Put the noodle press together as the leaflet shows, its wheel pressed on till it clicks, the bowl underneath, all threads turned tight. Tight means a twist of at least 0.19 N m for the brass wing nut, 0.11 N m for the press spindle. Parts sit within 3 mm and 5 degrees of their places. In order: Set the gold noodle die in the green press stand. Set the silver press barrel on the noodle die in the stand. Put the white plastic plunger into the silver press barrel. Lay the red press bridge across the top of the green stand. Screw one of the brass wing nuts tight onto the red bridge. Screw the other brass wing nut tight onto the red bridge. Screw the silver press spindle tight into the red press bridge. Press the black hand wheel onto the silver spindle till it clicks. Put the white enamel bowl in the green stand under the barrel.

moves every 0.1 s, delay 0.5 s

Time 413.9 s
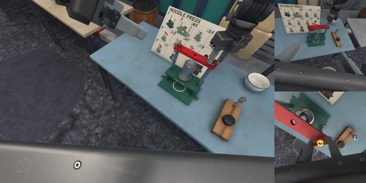C559 R582598349500600500599500514039e621510305 L498540324568564535547499411110e391503312

R500501499500564500500e501504502
R499501499500565500500e499499500
R499501500500565501500
R499501500500565501500e500502501
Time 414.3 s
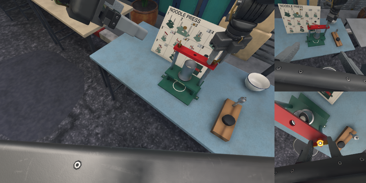C559 R582598349500600500600500506039e622510305 L498540324568564535547499411110e391503312

R499501500500561501510e501503501
R499501500500542501508
R499501500500520501500
hold
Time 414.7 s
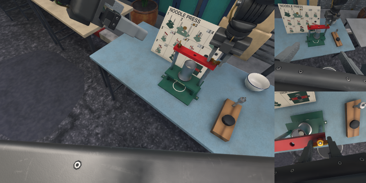C559 R582599349500600501573500432039e622512305 L498541324568564535546499411110e391504312

R500499500500504500500
R500499499500523500500e500500500
R500499499500545500500e498497500
R500500500500560500500e498496499
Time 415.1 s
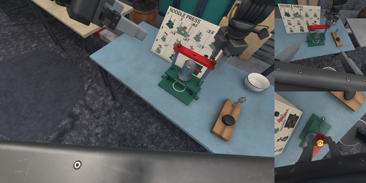C559 R582599349500600500507500400043e622512306 L498541324568564535546499411110e391504312

R500500500500563500500
R500500500500564500500e501503501
R501500500500561501500e500497499
R505499501500542501500
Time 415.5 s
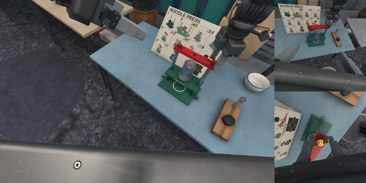C559 R582599349500600500485500401047e622512306 L498541324568564535546499411110e391504312

R508499503
R505499510500499500500
R500500517500490500500
R501500520500487500500
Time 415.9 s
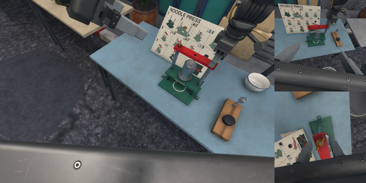C559 R582599349500600500418500443047e622512305 L498540324568564535546499411110e391503312

R507500519500487500500
R513500513500487499500
R516500508500486499500
R516500499500486500500
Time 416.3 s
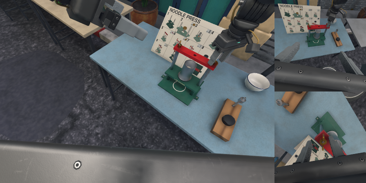C559 R584599351499600500406500465047e622511305 L498541324568564535546499411110e391504312

R514500493500487500500
R512500487501487500500
R510500485501487500500
R504500484500486500500
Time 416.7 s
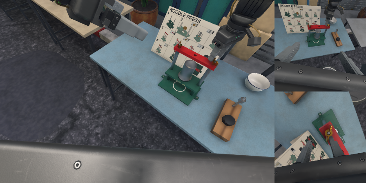C559 R586599357499600500413500450047e619512308 L498541324568564535547499411110e392504312

R495500485500486500500
R487500487500487500500
R482500490500487500500
R479499498500487500500
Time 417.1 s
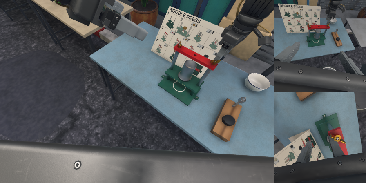C559 R592599355500600500425500434047e624511304 L498541324568564535546498411110e391504312

R478499506500487500500
R478500512500487500500
R480500514499487500500
R486500516500486500500
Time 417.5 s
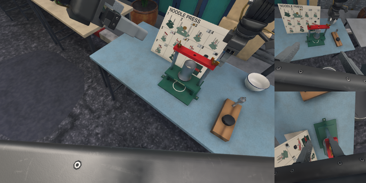C559 R591599350500600501436500423047e625511302 L498541324568564535546499411110e391504312

R494500518500487500500
R502500519500487500500
R507500517500487500500e490497505
R512500511501487500500
